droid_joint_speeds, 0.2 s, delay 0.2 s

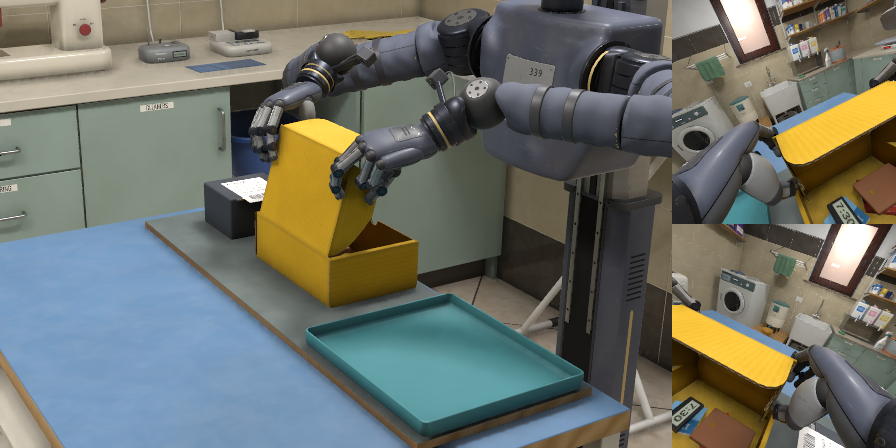R joints 66 45 -58 125 39 -71 72, 547 -79 1061, 28 37 -89, 94 8 33, 38, tips 14 23 124, 21 77 125, 4 74 125, -12 71 122, -27 73 109. L joints 98 60 -95 125 45 -49 83, 549 134 1062, 28 -37 -89, -94 9 -33, 39, tips 13 -21 124, 23 -75 126, 7 -75 125, -10 -41 60, -22 -40 54. Torso joints 676. Base. Camera 1355 1385 1562, -49 -80 -35, -85 52 1

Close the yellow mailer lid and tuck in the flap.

[-0.07, 0.13, 0.05, 0.02, 0.47, 0.06, -0.11, 0.60, -0.004, -0.006, 0.004, 0.000, 0.000, 0.000, 0.000, 0.000, 0.000, 0.000, 0.000, 0.000, 0.000, 0.000, 0.000, 0.02, 0.11, -0.08, -0.01, 0.57, 0.12, -0.37, 0.61, 0.000, 0.000, 0.000, 0.000, 0.000, 0.000, 0.000, 0.000, 0.000, 0.000, 0.000, 0.000, -0.005, 0.000, 0.003, 0.000, 0.000, 0.000, 0.00]
